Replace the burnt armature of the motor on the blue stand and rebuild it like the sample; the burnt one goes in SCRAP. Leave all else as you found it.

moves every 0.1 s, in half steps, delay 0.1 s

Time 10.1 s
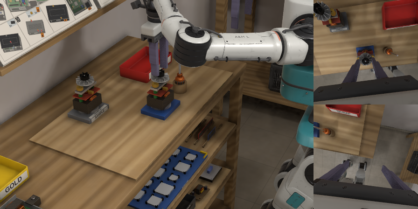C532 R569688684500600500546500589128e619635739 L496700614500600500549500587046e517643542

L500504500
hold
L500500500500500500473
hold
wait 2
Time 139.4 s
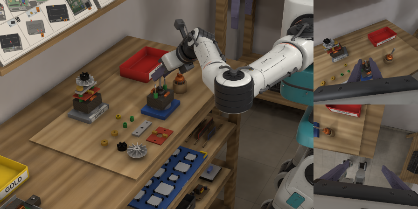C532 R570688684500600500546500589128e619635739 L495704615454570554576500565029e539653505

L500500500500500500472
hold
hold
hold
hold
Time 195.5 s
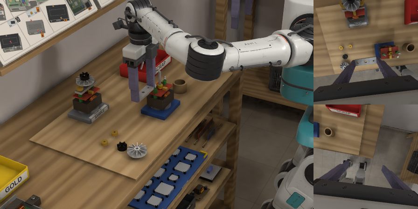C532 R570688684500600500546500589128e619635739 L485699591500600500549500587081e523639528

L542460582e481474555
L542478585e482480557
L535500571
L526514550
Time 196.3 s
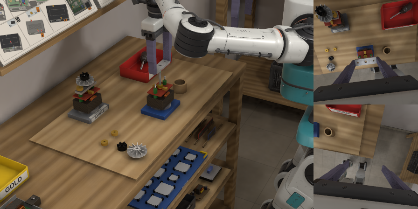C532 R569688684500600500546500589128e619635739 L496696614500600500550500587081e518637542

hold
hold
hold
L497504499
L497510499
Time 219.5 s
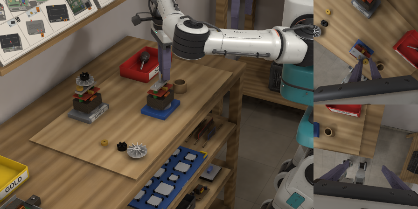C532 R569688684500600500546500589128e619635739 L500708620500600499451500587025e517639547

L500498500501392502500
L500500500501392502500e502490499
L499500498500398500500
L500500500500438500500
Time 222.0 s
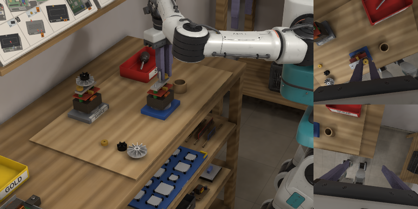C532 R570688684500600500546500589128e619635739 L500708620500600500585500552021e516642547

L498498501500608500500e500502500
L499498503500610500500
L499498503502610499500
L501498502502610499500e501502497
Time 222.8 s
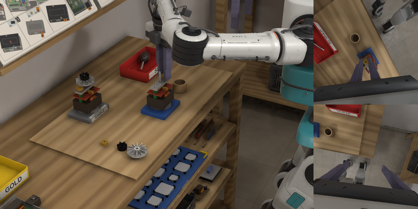C532 R569688684500600500546500589128e619635739 L500708620500600500544500410020e516644547

L501498502500610500500
L500498500500610500500
L500498500500608500500e500500500
L500498500500608500500
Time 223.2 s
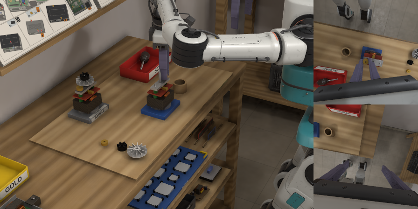C532 R569688684500600500546500589128e619635739 L500708620500600500463500407020e516645547

L500498500500602500510
L500498500500564500505
hold
hold
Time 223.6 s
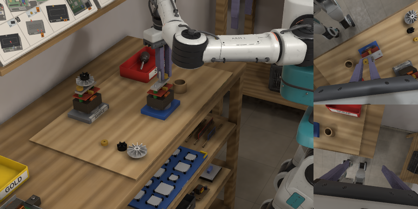C532 R569688684500600500546500589128e619635739 L500708620500600500423500436030e516646547

hold
hold
L500500500499492498500
L500502500499454498500e499496503
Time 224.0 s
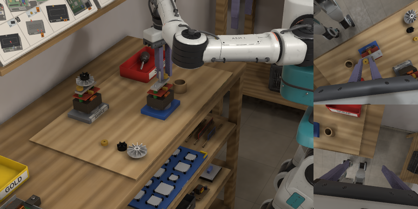C532 R569688684500600500546500589128e619635739 L500707620500600500425500434025e516646547

L501502502500412500500
L500502500500394500500e502490499
L500502500500392500500
L500498500500392500500
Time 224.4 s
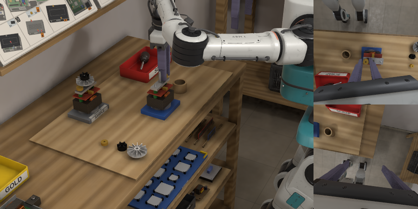C532 R570688684500600500546500589128e619635739 L500708620500600500489500401025e516645547

L502500499500392500500
L500500500500390500500
L500500500500390500500e499494503
L500500500500392500500
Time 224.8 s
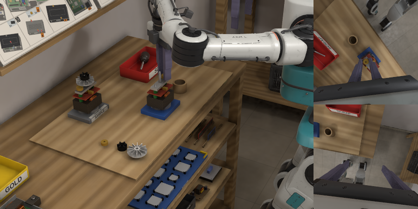C532 R569688684500600500546500589128e619635739 L500708620500600500567500425025e516644547

L500500500500392500500e501488502
L500502500500390500500
L500498500500390500500
L502500499499392498500
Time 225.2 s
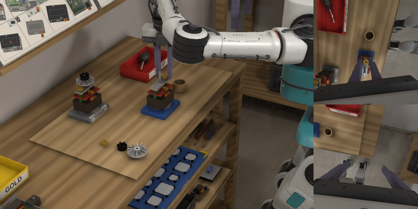C532 R570688684500600500546500589128e619635739 L500708620500600500600500499025e516643547

L500500500500392500500e501490502
L500500500500392500500
L500498500500390500500
L500500500500390500500
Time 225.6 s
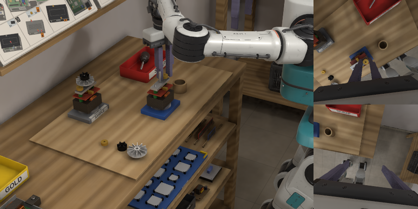C532 R570688684500600500546500589128e619635739 L500708620500600500567500574025e516642547

L500500500500392500500e501490502
L500500500500392500500
L500500500500390500500
L500502500500390500500
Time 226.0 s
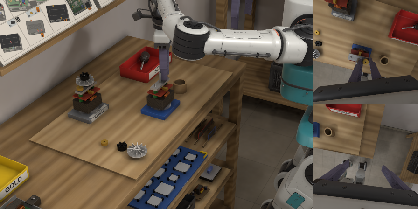C532 R570688684500600500546500589128e619635739 L500708620500600500490500600025e516640547

L500500500500392500500e502490499
L500500500500392500500
L501498502501390502500
L500500500501390502500e502492499
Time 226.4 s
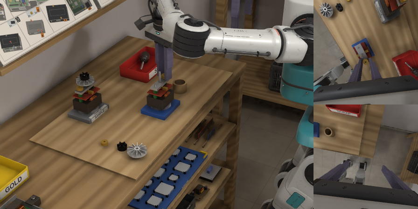C532 R570688684500600500546500589128e619635739 L500708620500600499420500560025e517639547

L499500498502400499500
L500500500502438499500
L500500500500478500500
hold
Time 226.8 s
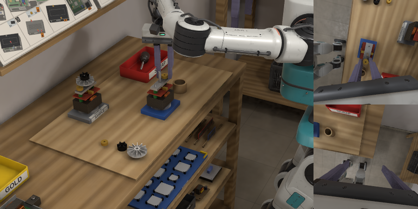C532 R569688684500600500546500589128e619635739 L500708620500600500401500515025e517638547

L500500500500502500485
hold
L500500500500500500500
hold
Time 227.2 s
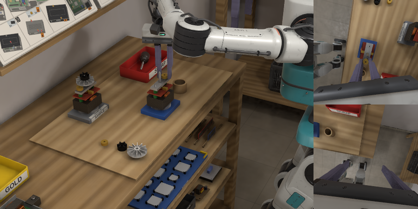C532 R570688684500600500546500589128e619635739 L500708620500600500401500515021e517638547

hold
hold
L500500500500546500500
L500500500500592500500e500502500
L500500500500608500500
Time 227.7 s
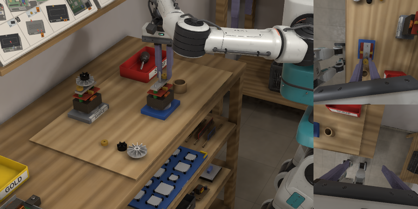C532 R570688684500600500546500589128e619635739 L500708620500600500412500548021e517639547

L500500500500610500500
L500500500500610500500
L500500500500608500500e500502500
L500500500500608500500
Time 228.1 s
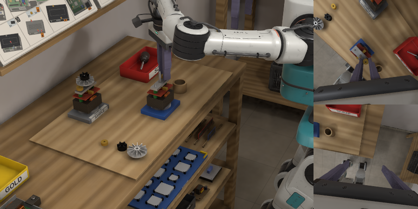C532 R569688684500600500546500589128e619635739 L500708620500600500477500597021e517640547

L500500500500610500500
L500500500500610500500e498506501
L500500500500608500500
L500500500500608500500
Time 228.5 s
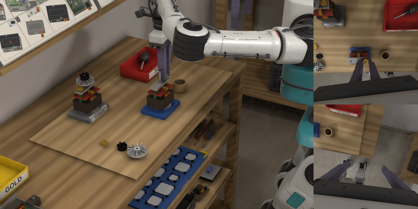C532 R569688684500600500546500589128e619635739 L500708620500600500556500583021e516642547

L500500500500610500500e500502500
L500500500500610500500
L500500500500608500500
L500500500500608500500e500502500
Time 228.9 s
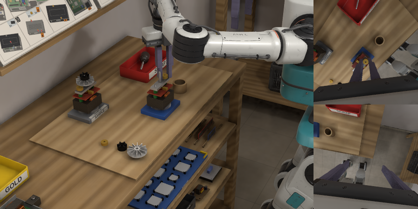C532 R570688684500600500546500589128e619635739 L500708620500600500599500514021e516643547

L500500500500610500500
L500500500500610500500
L500500500500608500500
L500500500500608500500e499500503
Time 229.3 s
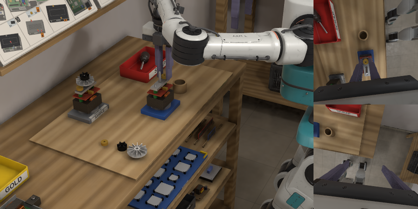C532 R569688684500600500546500589128e619635739 L500708620500600500576500436021e516644547

L500498500500610500500
L500498500500610500500
L500498500500608500500
L500498500500608500500e499498503
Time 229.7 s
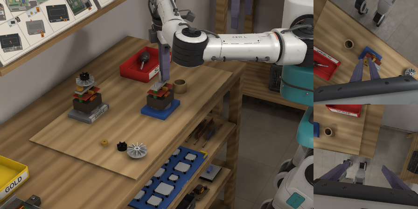C532 R569688684500600500546500589128e619635739 L500708620500600500503500400021e516646547

L500498500500610500500
L500498500500610500500
L500498500500602500510
L500498500500562500505
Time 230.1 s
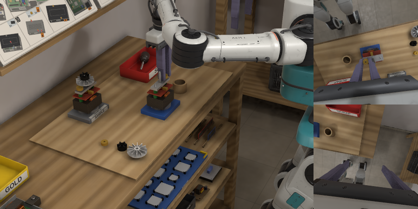C532 R569688684500600500546500589128e619635739 L500708620500600500429500429021e516646547

L500498500500520500500
hold
L500500500500492500500
L500502500500456500500e501488502
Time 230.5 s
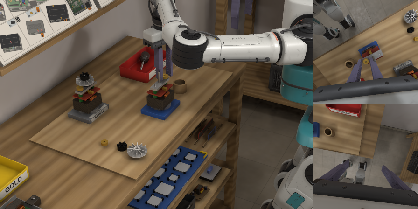C532 R570688684500600500546500589128e619635739 L500708620500600500425500434031e516647547

L499502498498418501500
L500500500500400500500
L500500500500398500500
L500500500500398500500
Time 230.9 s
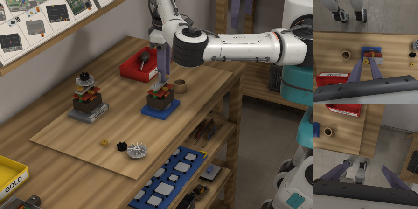C532 R570688684500600500546500589128e619635739 L500708620500600500485500401026e516645547

L501500502500398500500e500494500
L502500499500396500500
L502500499500396500500
L500502500500398500500e501492502
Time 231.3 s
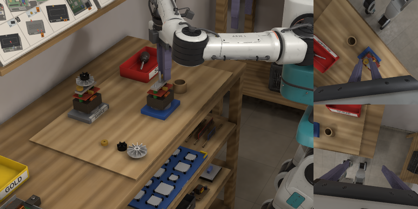C532 R570688684500600500546500589128e619635739 L500708620500600500560500420026e516645547

L500500500500398500500
L500498500500396500500
L500500500500396500500
L500502500500398500500e502490499
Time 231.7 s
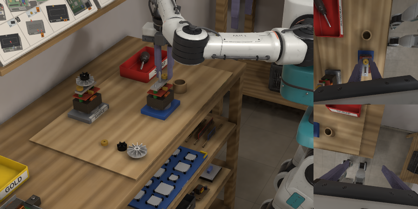C532 R570688684500600500546500589128e619635739 L500708620500600500599500486026e516644547

L500500500500398500500
L500498500500398500500
L500500500500398500500
L500500500502396499500
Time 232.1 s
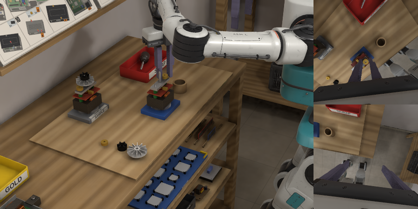C532 R570688684500600500546500589128e619635739 L500708620500600500580501560026e516642547

L500500500502396499500e501494497
L500500500500398500500
L500500500500398500500e501490502
L500502500500396500500
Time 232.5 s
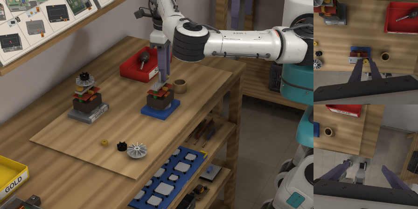C532 R570688684500600500546500589128e619635739 L500708620500600500513500599026e516641547

L500500500500396500500
L500500500500398500500e501492502
L500500500500406500500
L500498500500440500500
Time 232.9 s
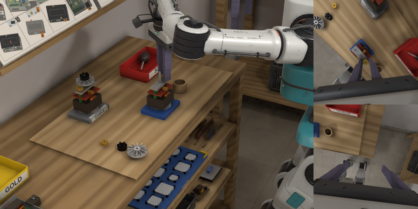C532 R570688684500600500546500589128e619635739 L500708620500600500441500581026e517640547

hold
hold
L500500500500500500485
hold
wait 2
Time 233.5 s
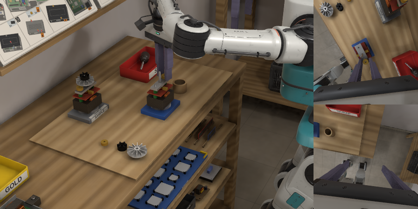C532 R569688684500600500546500589128e619635739 L500708620500600500433500575026e517640547

hold
hold
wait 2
L500500500500544500500
L500500500500590500500e499506498
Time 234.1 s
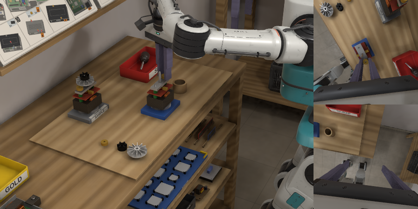C532 R570688684500600500546500589128e619635739 L500708620500600500444500583021e517640547

L500500500500604500500
L500500500500602500500e500502500
L500500500500602500500
L500500500500604500500
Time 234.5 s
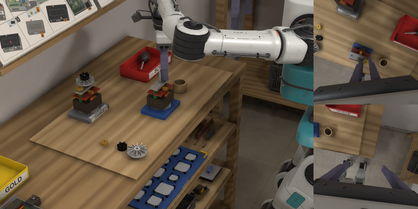C532 R570688684500600500546500589128e619635739 L500708620500600500520500598021e516641547

L500500500500604500500e498506501
L500500500500604500500
L500500500499604498500
L500500500499604498500e499502503
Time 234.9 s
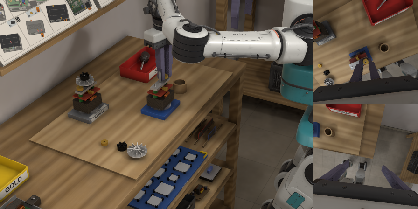C532 R570688684500600500546500589128e619635739 L500708620500600500584500554021e516643547

L500500500500604500500
L500500500500604500500
L500500500500604500500e500502500
L500500500500604500500
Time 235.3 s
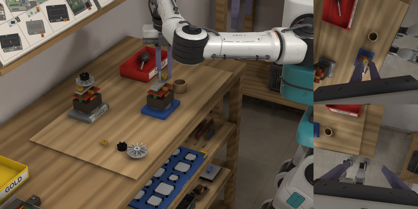C532 R569688684500600500546500589128e619635739 L500708620500600500597500478021e516643547

L500500500500602500500
L500500500500602500500e500500500
L500500500500604500500
L500500500500604500500
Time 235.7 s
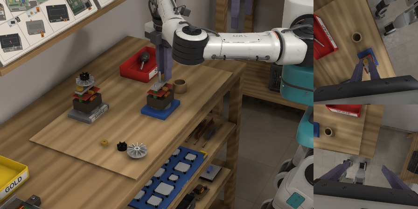C532 R570688684500600500546500589128e619635739 L500708620500600500553500415021e516644547

L500500500500604500500
L500500500500604500500e499500503
L500500500500604500500
L500500500500598500500
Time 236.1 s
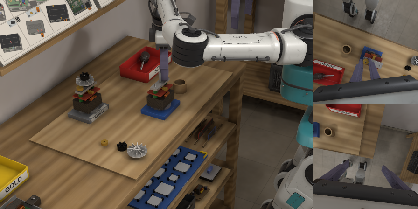C532 R570688684500600500546500589128e619635739 L500708620500600500477500403021e516645547

L500500500500560500500
L500500500500522500500
hold
hold
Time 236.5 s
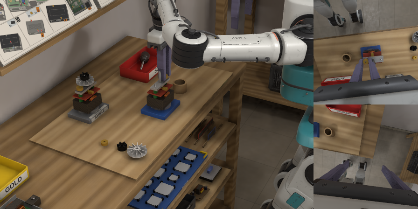C532 R569688684500600500546500589128e619635739 L500708620500600500452500412021e516646547

L500500500500530500500
L500500500500556500500
L500500500500552500500e499498503
L500500500500536500500
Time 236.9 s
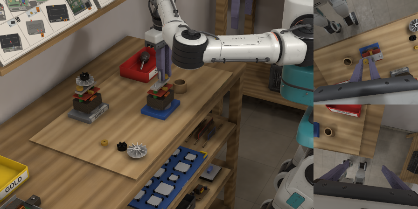C532 R569688684500600500546500589128e619635739 L500708620500600500429500430021e516646547

L500500500500518500500
hold
hold
L500500500500500500510
L500500500500500500505
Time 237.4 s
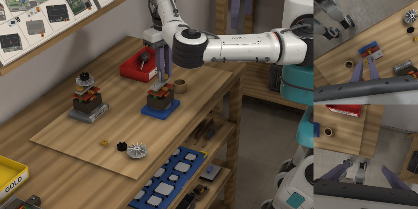C532 R570688684500600500546500589128e619635739 L500708620500600500423500436020e516646547

hold
hold
hold
hold
